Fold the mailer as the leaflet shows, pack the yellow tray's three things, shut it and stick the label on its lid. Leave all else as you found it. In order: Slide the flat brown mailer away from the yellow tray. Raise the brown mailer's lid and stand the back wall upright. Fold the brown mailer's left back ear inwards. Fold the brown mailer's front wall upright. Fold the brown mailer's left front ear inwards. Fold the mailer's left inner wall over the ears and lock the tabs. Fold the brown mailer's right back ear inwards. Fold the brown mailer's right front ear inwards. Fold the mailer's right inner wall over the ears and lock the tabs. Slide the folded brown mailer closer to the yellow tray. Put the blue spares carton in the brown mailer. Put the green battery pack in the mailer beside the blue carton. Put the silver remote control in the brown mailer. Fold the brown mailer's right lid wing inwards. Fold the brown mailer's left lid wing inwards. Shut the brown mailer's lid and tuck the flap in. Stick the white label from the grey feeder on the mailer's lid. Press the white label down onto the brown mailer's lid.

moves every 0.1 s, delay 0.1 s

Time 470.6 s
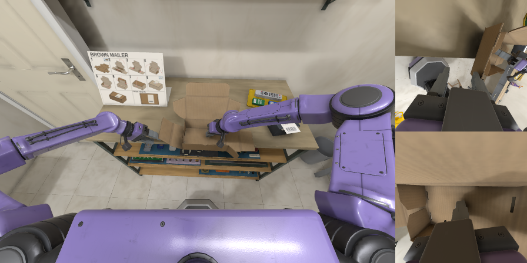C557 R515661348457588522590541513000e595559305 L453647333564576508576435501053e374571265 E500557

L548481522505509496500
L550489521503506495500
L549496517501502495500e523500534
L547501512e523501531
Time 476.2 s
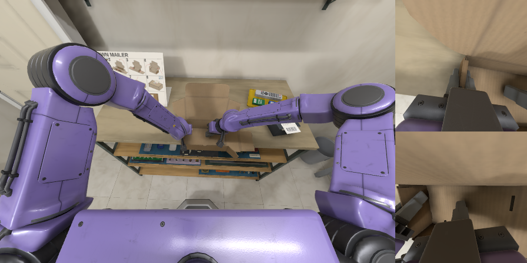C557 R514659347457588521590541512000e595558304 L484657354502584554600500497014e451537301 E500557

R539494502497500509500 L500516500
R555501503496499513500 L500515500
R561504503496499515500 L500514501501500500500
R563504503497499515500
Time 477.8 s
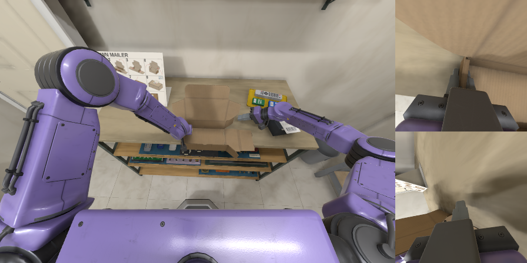C557 R560656376427561531562578491000e618585287 L483659354502586551600500497014e451538302 E500557

R460502504496497502500
R472502498497497502500
R484502499498498501500
hold
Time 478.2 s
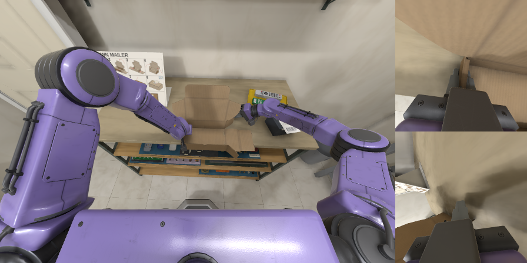C557 R549657379426561527561579489000e612586294 L484659354502586551600500497014e452538302 E500557

hold
hold
R500502502
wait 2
R500503503
R500504504
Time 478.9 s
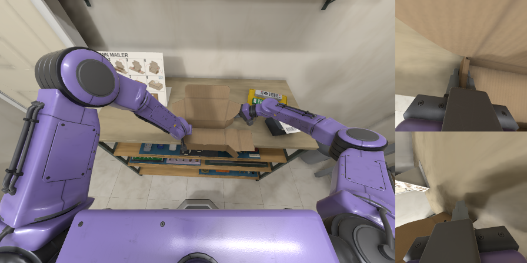C557 R547657379425561526561579489000e611586294 L483659354502586551600500497014e451538302 E500557

hold
hold
hold
R502501486500498500500 L500513501502500500492
R505501469501495499500 L500512501
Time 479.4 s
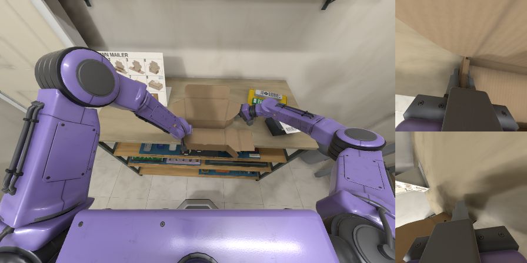C557 R547657379425561526561579489000e611586294 L483659354502586551600500497014e451538302 E500557

R511502456500491499500
R514503452498487497500e524494474 L499511501
R510504451496483495500e517492482
R503504453495482492500e511490489 L499511501503499500500
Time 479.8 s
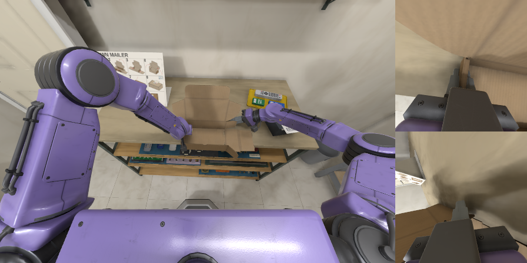C557 R550657367424562520562578494000e618584288 L483659354502586551600500496013e451538302 E500557

R493503461496486486500e506482496 L498510501
R484502469498493481500e502477501
R478502477501498477500 L498510500
R474502482504501476500 L498509500
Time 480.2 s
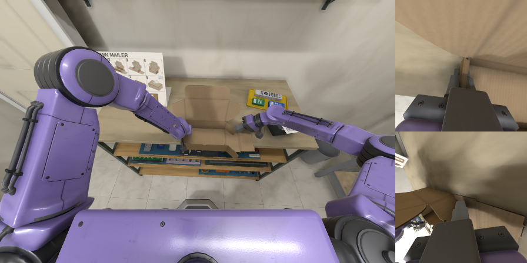C557 R549658353431572506573569501000e621579284 L483659354502586551600500496013e451538302 E500557

R470501489507502477500
R467501494510502478500 L497509500
R464500503512502481500
R463501510513502484500e451461534 L497508500502499500500
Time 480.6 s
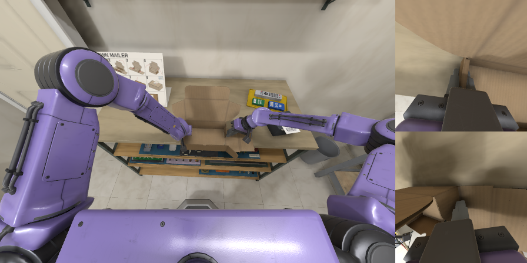C557 R540659348453587513588547504000e616567290 L483660354502586552600500497013e450539302 E500557

R466501518513502490500e454474529
R472501522511501495500e465488521
R482501518 L498507499
hold
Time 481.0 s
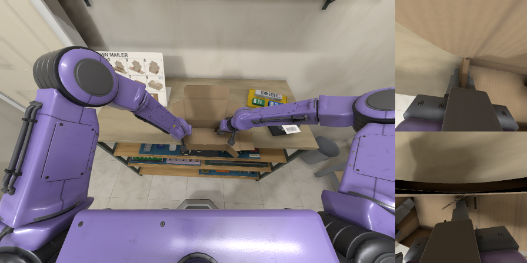C557 R530659351466590527594533508000e602557300 L483659353501586552600499498013e451538301 E500557

hold
R500500501
R502500492
R505500481498501500500
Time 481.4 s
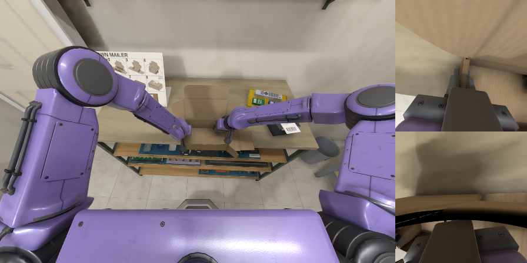C557 R527659354466589529594533509000e599556301 L483659353501585552600500498013e450538301 E500557

R506499465496501499500
R509498454494501498500e517490486
R525498457493501496500
R544499466493501494500
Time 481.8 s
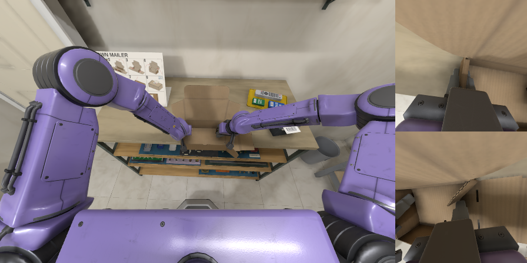C557 R529658344467591527594532507000e602554298 L483659353501585552600500498013e450538301 E500557

R557500470493501493500
R561501467494501493500e538495460
R557501461494501493500e539499455
R550502454494501493500e537502453
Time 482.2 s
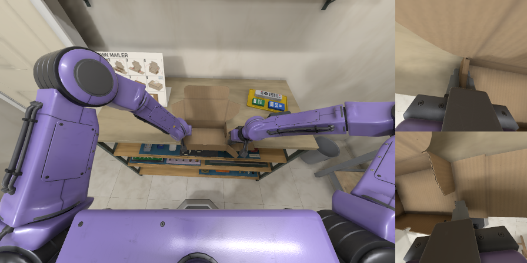C557 R546658333473594521596526504000e613551288 L483659353501585552600500498013e450539301 E500557

R533502445493501495500e531504456
R513502438491501498500e522504466
R487503444487500499500e502497496
R467503457486500498500e480490527
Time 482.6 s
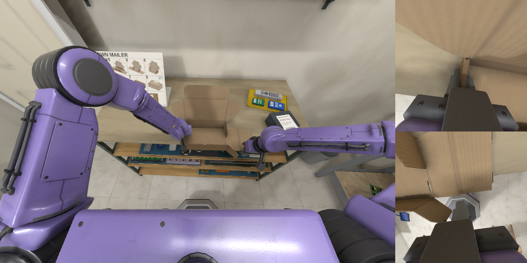C557 R559658316479597515598521501000e625552274 L483659354501585552600500498013e450538302 E500557

R457503481493500498500e467489543
R458502501503500498500e467493541
R470501508
hold
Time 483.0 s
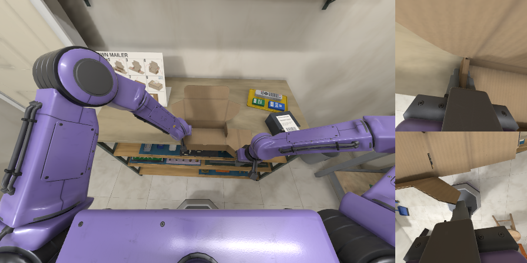C557 R548659306481598507598519499000e617549283 L483659353501586551600499498013e451538301 E500557

R494500504502500501500
hold
hold
hold
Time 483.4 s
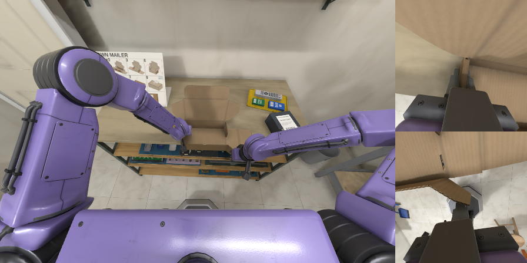C557 R544659308481598511598520500000e614549286 L483659353501585552600500498013e450538301 E500557

R506500515503499500500
R513500530504499501500
R519500542501499501500e504501495
R520500546496500501500e499501501
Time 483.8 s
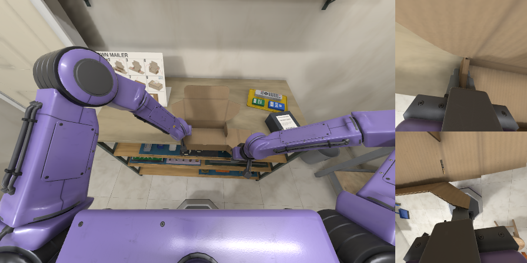C557 R546659312480597513598520501000e615549286 L483659353501585552600500498013e451538301 E500557

R515499548492500500500e494505509
R505498549491500500500
R489498546492500500500
R473499540494500500500
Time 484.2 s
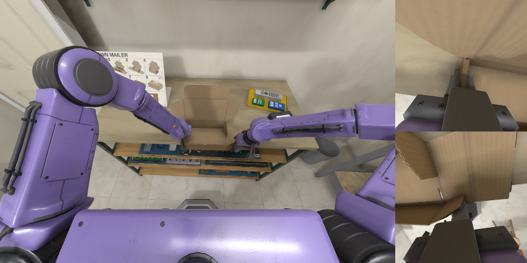C557 R551659327480598507598520500000e614550287 L483659353501586552600500499013e451538301 E500557

R461501529494500501500
R455502517495500501500
R455502504495500501500e469507523
R458502494496500500500
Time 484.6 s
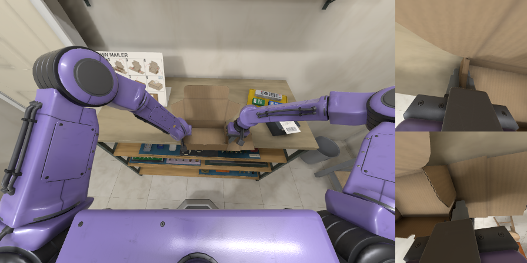C557 R541659337479598499598521498000e603552297 L483659353501586552600500499013e451538301 E500557

R466502487
R474502484
R484502487
hold
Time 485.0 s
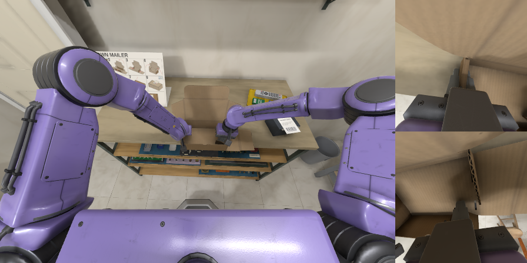C557 R529659334480598496598520498000e595552302 L483659353501586552600500498013e451538301 E500557

hold
R500500502
R502499511
R503497522501500500500
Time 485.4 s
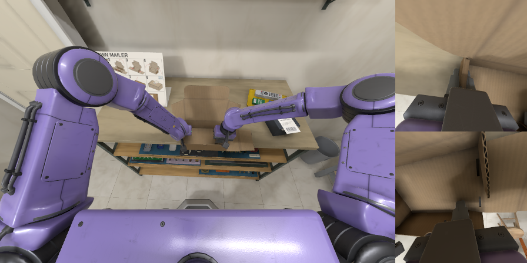C557 R527660332479598496598520498000e593552303 L483659353501585552600500498013e450538301 E500557

R501494533504500500500e500506502
R499490536508500500500
R500477528511500502500
R503462515513500503500
